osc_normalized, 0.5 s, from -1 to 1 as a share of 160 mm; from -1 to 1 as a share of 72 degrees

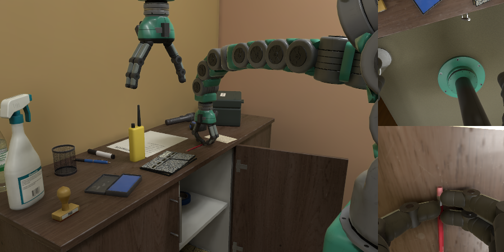R 812 -291 699, 0 0 -100, -100 -8 0, 0, tips 0 -9 131, 12 7 133, -12 7 133. L 609 161 1026, 0 0 -100, -17 -99 0, 126, tips 0 75 145, 12 -74 147, -12 -74 147. Camera 26 721 1128, 63 -73 -26, -76 -65 0

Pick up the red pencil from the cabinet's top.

[-0.014, -0.007, 0.082, 0.003, 0.002, 0.007, 1.00, 0.000, 0.005, -0.001, 0.000, -0.046, -0.050, 0.000, -0.041, -0.047, 0.000, 0.000, 0.000, 0.000, 0.000, 0.000, -1.00, 0.000, 0.000, 0.000, 0.000, 0.000, 0.000, 0.000, 0.000, 0.000]
